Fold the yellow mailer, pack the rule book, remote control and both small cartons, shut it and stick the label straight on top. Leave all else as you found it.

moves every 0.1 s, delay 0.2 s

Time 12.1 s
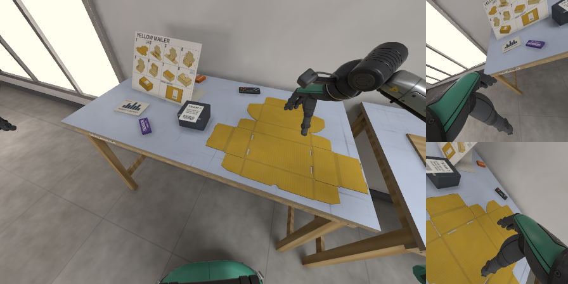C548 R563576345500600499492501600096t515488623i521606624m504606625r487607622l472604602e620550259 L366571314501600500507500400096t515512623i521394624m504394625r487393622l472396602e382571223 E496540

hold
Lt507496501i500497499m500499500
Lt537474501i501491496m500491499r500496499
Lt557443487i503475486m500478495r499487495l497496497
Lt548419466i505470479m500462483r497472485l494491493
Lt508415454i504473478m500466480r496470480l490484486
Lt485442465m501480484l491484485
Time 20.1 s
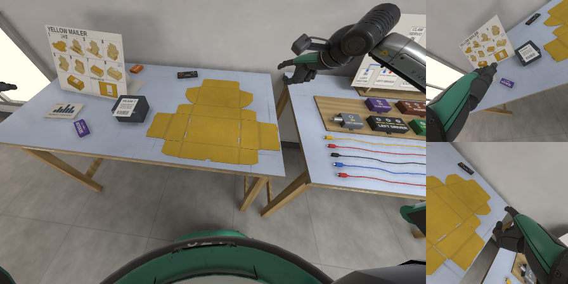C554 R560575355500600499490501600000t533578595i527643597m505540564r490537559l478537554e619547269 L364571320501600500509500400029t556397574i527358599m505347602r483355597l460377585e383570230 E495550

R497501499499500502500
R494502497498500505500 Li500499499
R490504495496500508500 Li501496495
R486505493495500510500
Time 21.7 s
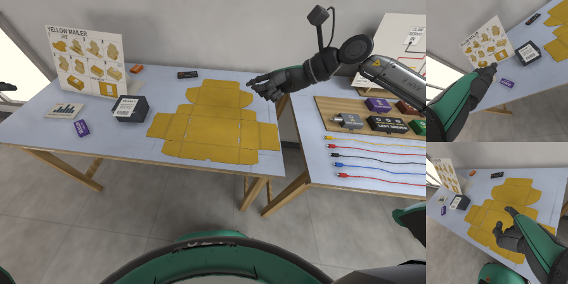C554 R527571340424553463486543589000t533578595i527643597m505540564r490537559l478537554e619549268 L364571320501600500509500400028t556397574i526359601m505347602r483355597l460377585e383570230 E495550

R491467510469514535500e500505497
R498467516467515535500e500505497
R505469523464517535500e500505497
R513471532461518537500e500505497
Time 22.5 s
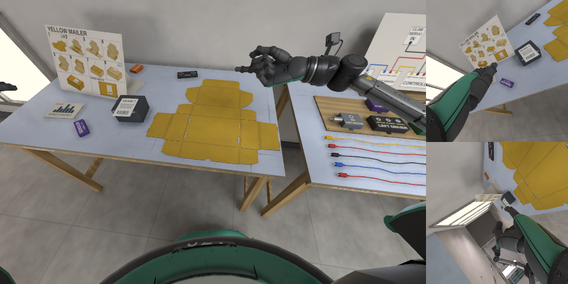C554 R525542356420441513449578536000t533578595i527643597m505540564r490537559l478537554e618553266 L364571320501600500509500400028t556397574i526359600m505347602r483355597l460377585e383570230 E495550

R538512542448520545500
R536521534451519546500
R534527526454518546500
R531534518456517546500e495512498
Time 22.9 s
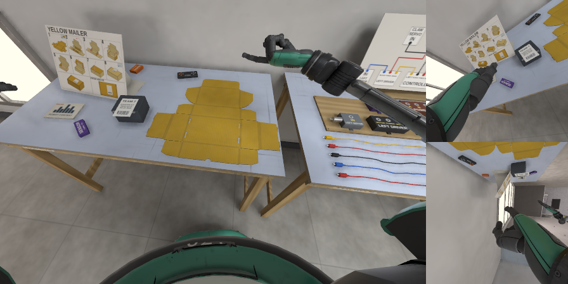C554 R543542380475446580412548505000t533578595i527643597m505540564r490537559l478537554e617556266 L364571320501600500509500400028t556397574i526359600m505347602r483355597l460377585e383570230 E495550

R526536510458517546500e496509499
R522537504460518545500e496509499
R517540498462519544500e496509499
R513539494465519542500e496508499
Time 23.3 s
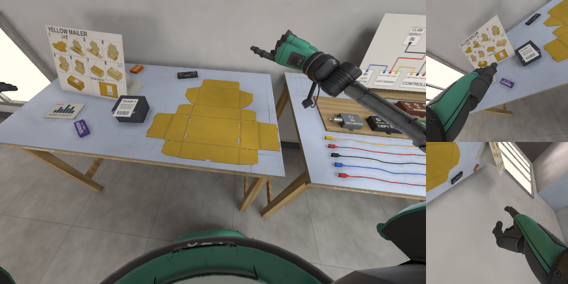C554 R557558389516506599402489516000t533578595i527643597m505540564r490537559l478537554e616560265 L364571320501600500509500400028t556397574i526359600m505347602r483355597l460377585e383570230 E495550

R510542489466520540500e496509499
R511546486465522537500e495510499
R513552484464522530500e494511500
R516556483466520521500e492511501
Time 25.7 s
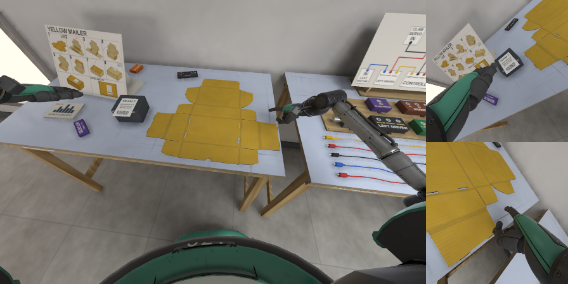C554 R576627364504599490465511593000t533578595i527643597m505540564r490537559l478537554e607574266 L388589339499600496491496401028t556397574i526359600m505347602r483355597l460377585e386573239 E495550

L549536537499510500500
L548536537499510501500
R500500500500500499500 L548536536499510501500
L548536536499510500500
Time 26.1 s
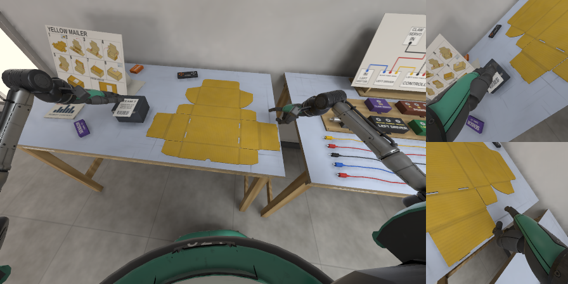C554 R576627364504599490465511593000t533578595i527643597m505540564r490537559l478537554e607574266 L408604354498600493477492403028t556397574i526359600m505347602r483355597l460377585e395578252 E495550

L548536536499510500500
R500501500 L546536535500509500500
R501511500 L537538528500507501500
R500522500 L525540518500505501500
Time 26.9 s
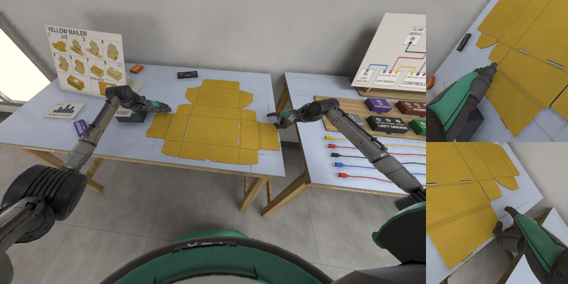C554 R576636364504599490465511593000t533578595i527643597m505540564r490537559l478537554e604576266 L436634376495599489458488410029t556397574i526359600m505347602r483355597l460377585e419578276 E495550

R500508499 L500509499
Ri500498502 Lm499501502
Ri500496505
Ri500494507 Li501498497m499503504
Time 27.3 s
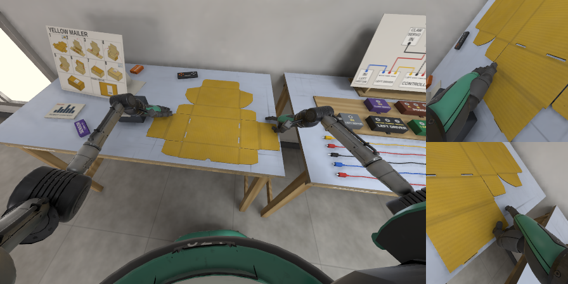C554 R576641365504600491465509593000t533578595i527645594m505540564r490537559l478537554e603578267 L436639377496600492458491410030t556397574i526358599m505345599r483355597l460377585e421580277 E495550

R500503499i500494508 L500503499m499502502
R499501491i500493508 L499500492i501498496
R498501483i501492509 L498498484i501498496m500503503
R497501475497501499500i502493508 L497499480498501500500i501498495m500505505
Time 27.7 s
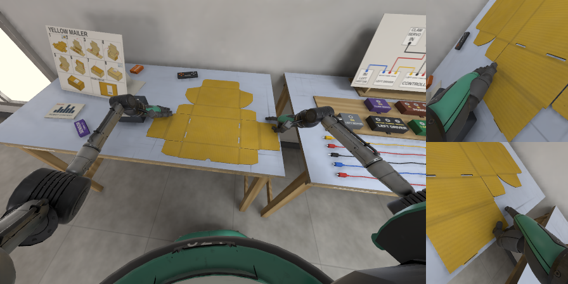C554 R576641364504600492465509593000t533578595i526644596m505540564r490537559l478537554e603578266 L436639376496600493458492410030t556397574i526358599m504344599r483355597l460377585e421580276 E495550

R496502471i503495505 L497501479498502500500m501505506
R496503470498501499500i504500499 L497502479i500499497
R496503470498502499500i504505493 L497502480498502501500i500500501m501504505
R496503470 L496502481498502501500i500502504
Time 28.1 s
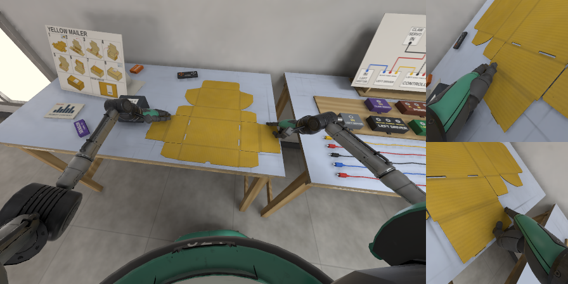C554 R575641355504600492466509594000t533578595i527643598m505540564r490537559l478537554e608577259 L435638368496600492457491410030t556397574i527356595m503346600r483355597l460377585e416584269 E495550

R496501471498501500500i502505493 L497502480498502500500i500501502m501505506
R496500472498501500500i500505493 L497503479498502500500m502505506
R496501472499502500500i498504493 L497502479498502500500m502506506
R496501472i496501499 L497502480498502501500m502505506
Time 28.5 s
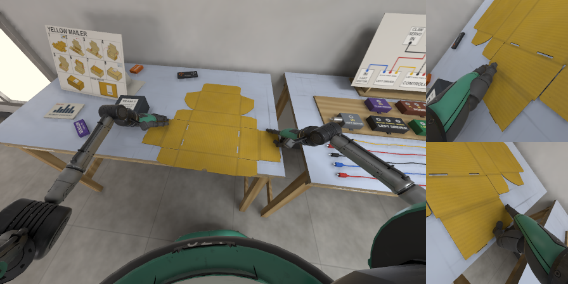C554 R573641342504600491469510594001t533578594i530649590m505540564r490537559l478537554e613574250 L434638360495600492454491411030t556397574i527357597m503345600r483355597l460377585e412586261 E495550

R496501472499502500500i498497504 L497502480498502501500m502506506
R496501473i500496506 L497503479498502500500m502506506
R496501472499502499500i501493509 L497503479498503500500
R496501471i501489513 L497503479
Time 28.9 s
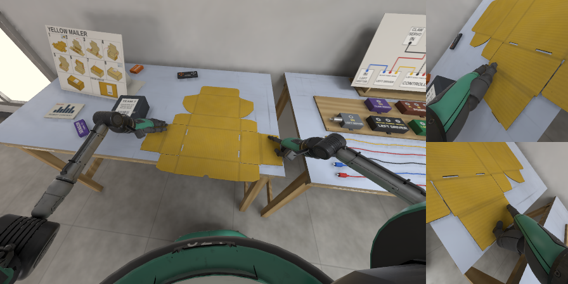C554 R571641331503599490471510595001t533579594i526649589m505540564r490537559l478537554e617569242 L433638353495600492452491413030t556397574i527357597m504346601r483355597l460377585e408588254 E495550

R496502471499502500500i501487514 L497502480498502501500m502506507
R496503471i502486514 L497502480498502501500
R497504472498501499500i501486514 L497502481498502501500
R498504481497501499500i501488512 L498503487
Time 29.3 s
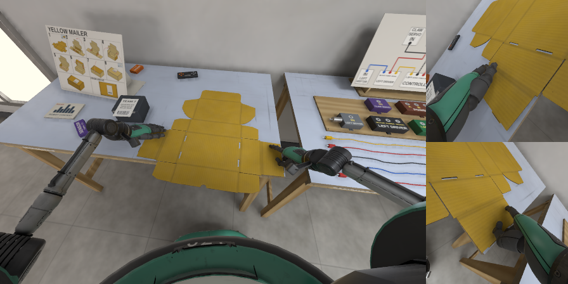C554 R570641320502600492474508596000t533578595i527645595m505540564r490537559l478537554e620564235 L432639345495600493450491414030t556397574i527357597m504347602r483355597l460377585e405588247 E495550

hold
Ri499491509
Ri498492509
R502502498i498493508 L500500499
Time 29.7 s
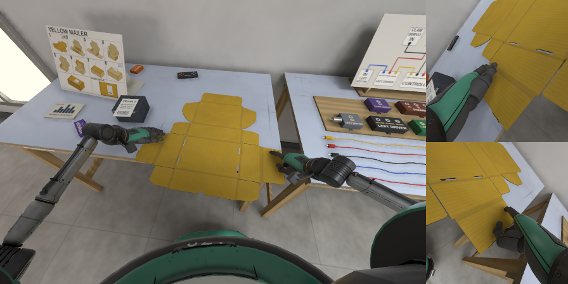C554 R569641315502600493475507597000t533578595i528642598m505540564r490537559l478537554e621562230 L432639341495600493449491415030t556397574i527357597m505347602r483355597l460377585e402588243 E495550

R503489501i498493507 L501486502
R503476505i498496504 L502473506
R501478505i498502497 L501477506m500501500
R500490502i501505494 L500490502m499496495
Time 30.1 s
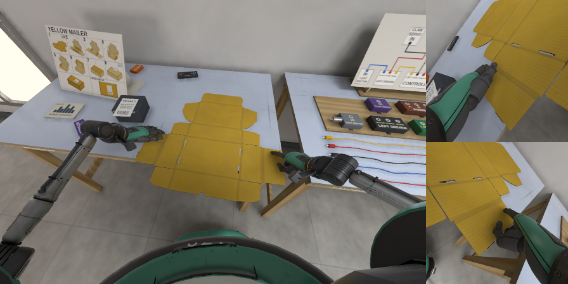C554 R569637315502600491475509596000t533578595i526638603m505540564r490537559l478537554e622560230 L432635342494600492449490415028t556397574i527357597m506351607r483355597l460377585e402588243 E495550

Ri502504495 Lm499495495
Lm499496496
hold
hold
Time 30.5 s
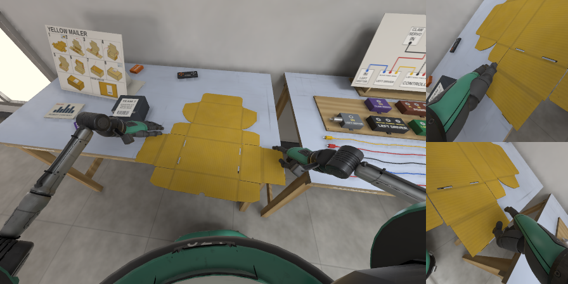C554 R569633316503599490475511596000t533578595i526642597m505540564r490537559l478537554e623557232 L432631343494599491449490415029t556397574i527357597m505347603r483355597l460377585e401587246 E495550

R501500500 L501500500
R502500500
hold
hold
L500500501
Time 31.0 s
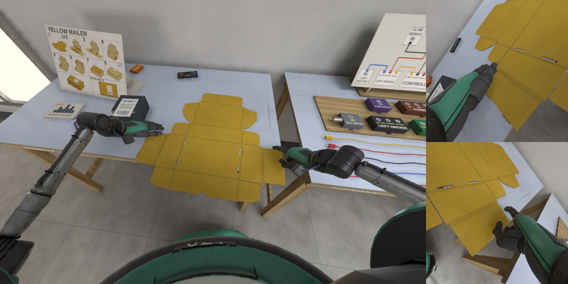C554 R570634316503599489475511596000t533578595i527643597m505540564r490537559l478537554e623557232 L432631343494599491449489415030t556397574i527357597m504347602r483355597l460377585e401587246 E495550

hold
R502502508500498500500 L501502501500499500500
R506506523500496500500 L504507503499497499500
R508509529500495500500 L505512505499496499500
R506510524500496501500 L504513505500496500500
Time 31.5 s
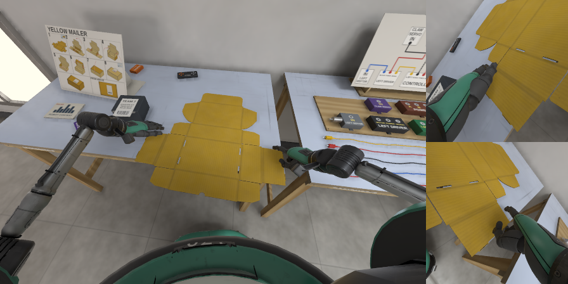C554 R570634317503599489474511596000t533578595i527643597m505540564r490537559l478537554e623557234 L432631343494599491449489415030t556397574i527357597m504347602r483355597l460377585e402587246 E495550

R503511512 L502513502
R501511504501499500500 L501512499500499500500
R500509500 L500509499
hold
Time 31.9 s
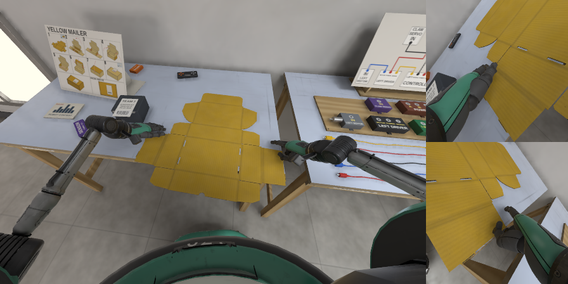C554 R573638326503599489469512594000t533578595i527643597m505540564r490537559l478537554e622560240 L434636344495599490453489412030t556397574i527357597m504347602r483355597l460377585e404588247 E495550

hold
Ri500500501 Lm500501502
Ri500498503 Lm500502502
R501502500i500498503
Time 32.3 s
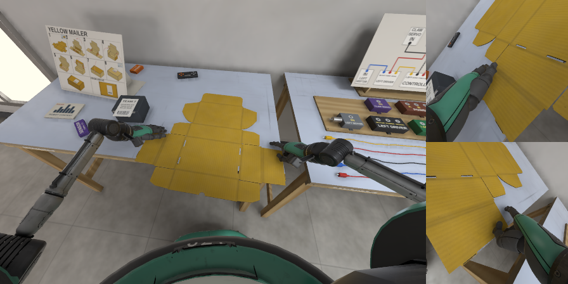C554 R573640327504599490468510594000t533578595i527643596m505540564r490537559l478537554e621562240 L434638345496599491454490412030t556397574i527357597m504345600r483355597l460377585e405589247 E495550

R501505500499501500500 Lm500502503
R501506500 Lm500502503
Ri499497503
Ri499499501 Lm500503503
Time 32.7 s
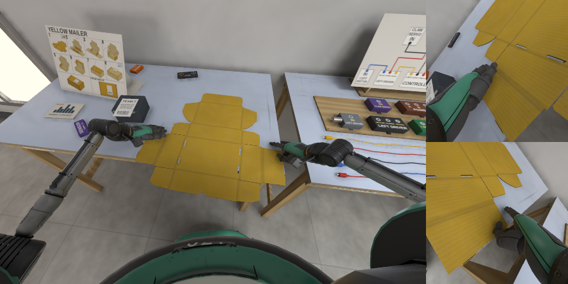C554 R573641327503600491469510594000t533578595i527644596m505540564r490537559l478537554e621563240 L434638345496599491454490412031t556397574i527357597m504345600r483355597l460377585e405589247 E495550

Ri498500499
Ri497499500
R500502496i497497502 L499501496m500503503
R499501489i497495505 L498501489
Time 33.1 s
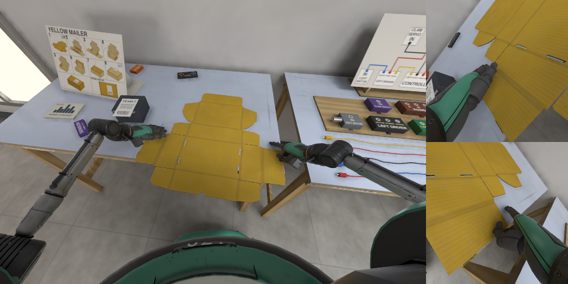C554 R573641327503600491469509595000t533578595i527645595m505540564r490537559l478537554e621563240 L434638345496599491454490412030t556397574i527357597m504346601r483355597l460377585e405589247 E495550

R498501483498501499500i498494508 L497501488499501500500
R497501478498503499500i501495507 L498501491499503500500m501504504
R496502477499504499500i504495507 L500501496499504500500m501504505
R496502477499504500500i507494508 L500502499499504501500m501504505
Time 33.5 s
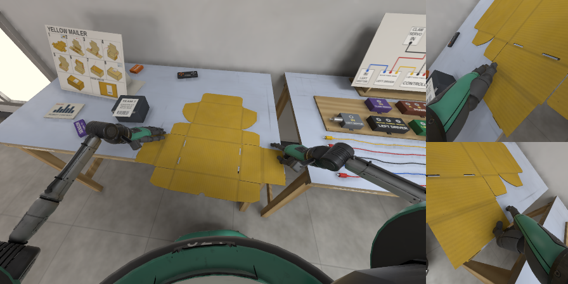C554 R572641323503600491469510595000t533578595i524645595m505540564r490537559l478537554e622561238 L433638341496599491453490412030t556397574i527357597m504345600r483355597l460377585e403589243 E495550

R497502481498503500500i508492509 L500502500499503501500
Ri507491509
Ri504499501 Lm503504504
Ri501503496 L501502499498501500500
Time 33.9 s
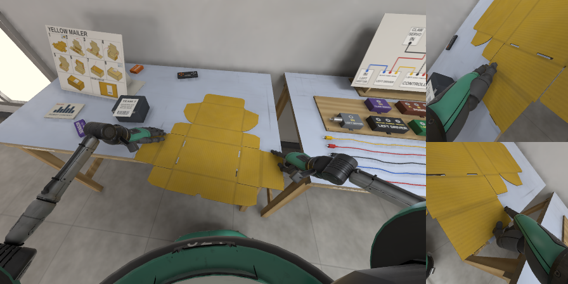C554 R571641315502600491475509596000t533578595i529644597m505540564r490537559l478537554e622559232 L433638341495600492449490415030t556397574i527357597m503346602r483355597l460377585e402588243 E495550

Ri497505493 Lm504504504
Ri493505492
R500493501i491505492 L501494501m504504505
R501478505i492505492 L502479505m504504505
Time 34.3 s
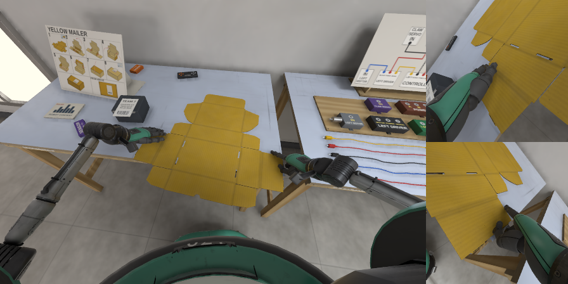C554 R571641314502600490475510596000t533579594i530647593m505540564r490537559l478537554e622559231 L433638341495600492449490415030t556397574i527357597m503347601r483355597l460377585e402588243 E495550

R501474507i500500499 L502475507m503503504
R501485504i505496506 L501484505m499498498
Ri505493510 Lm498497496
Ri503495507
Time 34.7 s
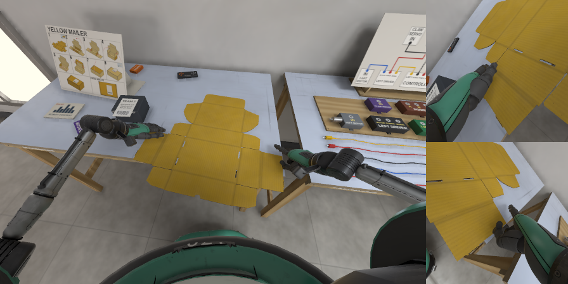C554 R571635316503599490475511596003t533578595i521651587m505540564r490537559l478537554e624555233 L433632342495599491448489415028t556397574i527357597m507350606r483355597l460377585e402587246 E495550

hold
R502501508502495500500 L502500488502508499500
R506503522505487500500 L506501468506521497500
R510504533508480500500 L507503452508531495500
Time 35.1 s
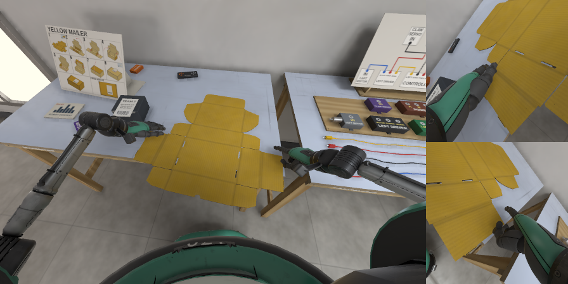C554 R571634316503599489475511596000t533578595i527644596m505540564r490537559l478537554e624554234 L434631343495599490448489415030t556397574i527357597m505347602r483355597l460377585e402587246 E495550

R513504537510478499500 L507503447509535494500
R514504538510477499500 L508503447509536494500
R514505538510477500500 L508503447508536494500e486487467
R514505539510478500500 L516508453506532494500
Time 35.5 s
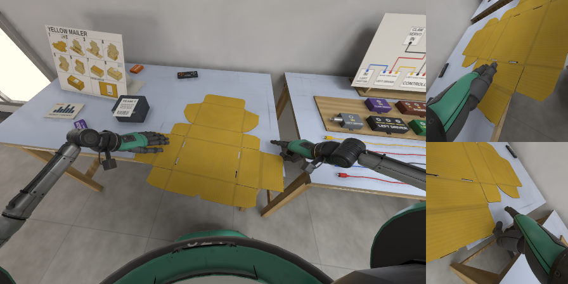C554 R575636328505600500452503588000t533578595i527644597m505540564r490537559l478537554e625550243 L436632326499600502420500440030t556397574i527357597m505347602r483355597l460377585e394583232 E495550

R513505538509478500500 L530515464504527492500
R512505538509477500500 L538520473502522492500
R512506538510477500500 L536522479502518493500
R510505534509479500500 L525521486502513495500
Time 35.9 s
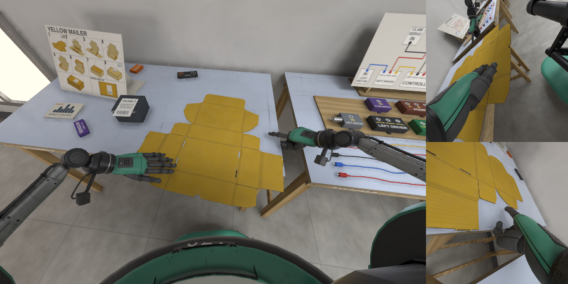C554 R581638344503599514427493568000t533578595i527644597m505540564r490537559l478537554e621559249 L444635307511599511402513483030t556397574i527357597m505347602r483355597l460377585e391580222 E495550

R508503527508483499500 L512521493502507497500
R505501517505489499500 L503518499503503499500
R503501508 L499514502505502500500
R501500502501499500500 L499511503506502501500m500501501
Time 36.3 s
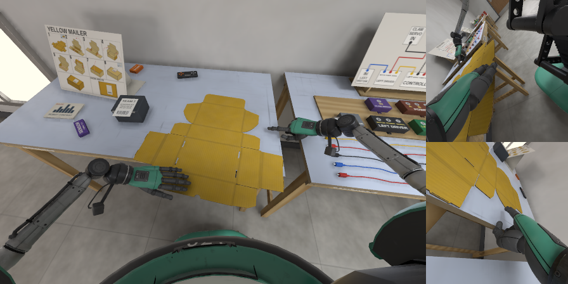C554 R584639359496596526411485543000t533578595i527644597m505540564r490537559l478537554e611572259 L455644301520597511402520502030t556397574i527357597m505347602r483355597l460377585e396585222 E495550

L500511503507502501500
L500509503506502501500
Lm500502503
hold
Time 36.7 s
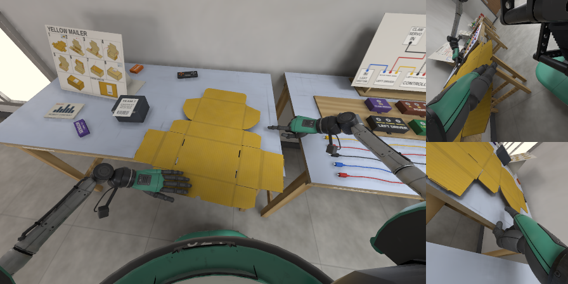C554 R585640361495596528409484538000t533578595i527644597m505540564r490537559l478537554e609573262 L455649303521596519402520507030t556397574i527356597m504346600r483355597l460377585e398587222 E495550

hold
R485502501504497497500
R470505504507494495500
R462504506505495496500
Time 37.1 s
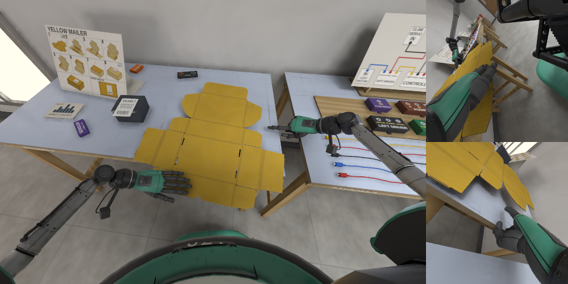C554 R585640361496596528409484538000t533578595i527644597m505540564r490537559l478537554e609573261 L455650303521595521402519509030t556397574i527356597m504346601r483355597l460377585e398587222 E495550

R463501507502498499500 Lm501502503
R464499508501499500500
R465500507 Lm501501502
R465499507
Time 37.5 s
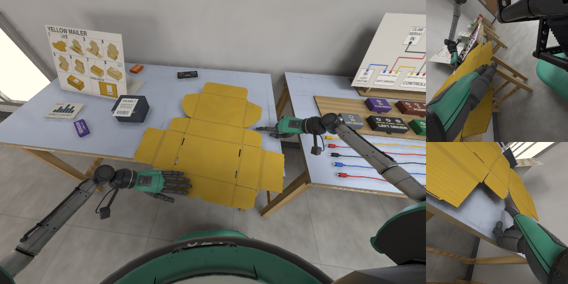C554 R572641363498594534406487532000t533578595i527644597m505540564r490537559l478537554e606576263 L455650303521596521402519509030t556397574i527356597m504346601r483355597l460377585e398587222 E495550

R468500507
R479500505 Lm500502502
Lm500501500
hold
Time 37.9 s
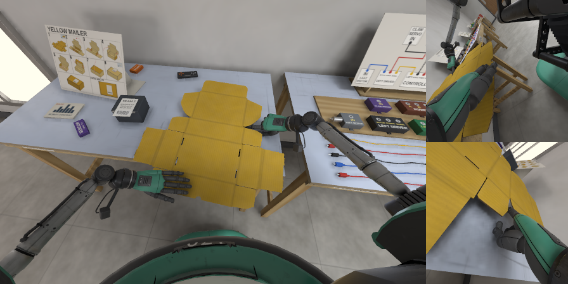C554 R557641366498594534406486531000t533578595i527644597m505540564r490537559l478537554e602579266 L455650303521596521402519509030t556397574i527356597m505347603r483355597l460377585e398587222 E495550

hold
L500491500m499499498
L501482502500498500500m499499497
L509478508499491499500m499497495
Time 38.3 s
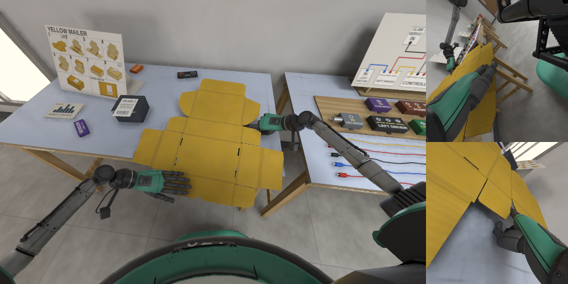C554 R555641367498594535406486531000t533578595i527644597m505540564r490537559l478537554e601579267 L455650303521596521402519509029t556397574i527356597m505349605r483355597l460377585e398587222 E495550

L518479516497482498500m500496495
L526480522495473497500
Ri499500499 L532482526495468496500
L538491527498468496500e533522497
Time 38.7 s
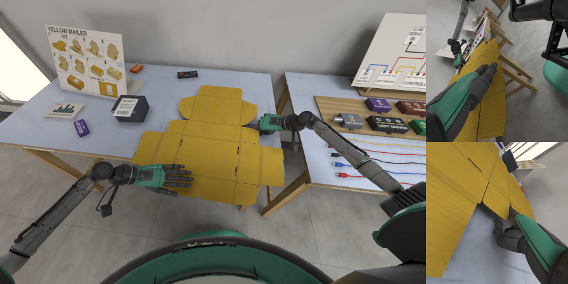C554 R555641367498594535406487531000t533578595i527643597m505540564r490537559l478537554e601579267 L459643307519596521402520496028t556397574i527356597m504350606r483355597l460377585e398587221 E495550

Ri499501498 L542501527502471496500e546527495
L543509525504475496500e555527493
Ri500502499 L539514521504479496500
Ri500500501 L525522512503487498500
